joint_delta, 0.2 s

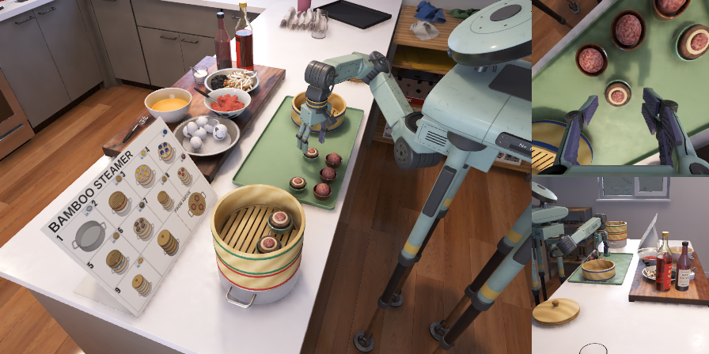R joints 38 106 -60 124 -59 104 -71, 519 158 80, -1 0 -100, 26 96 0, 70. Torso joints 599. Base. Camera 11 974 809, 48 -55 -68, -75 -66 0

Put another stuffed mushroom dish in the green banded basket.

R512506495504499493486500
